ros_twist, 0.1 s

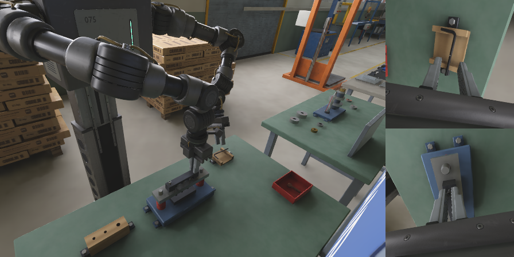R 495 40 133, 0 0 -100, 99 -13 0, 9. L 426 318 62, 45 -25 -86, -84 22 -50, 30. Base. Camera 828 -402 670, -52 65 -55, 75 66 6

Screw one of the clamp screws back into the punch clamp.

right_twist: {linear: {x: 0.007, y: 0.000, z: -0.001}, angular: {x: -0.01, y: 0.00, z: -2.15}}
right_gripper: {position: 0.000}
left_twist: {linear: {x: 0.000, y: 0.000, z: 0.000}, angular: {x: 0.00, y: 0.00, z: 0.00}}
left_gripper: {position: 0.030}
cmd_vel: {linear: {x: 0.000, y: 0.000}, angular: {z: 0.00}}
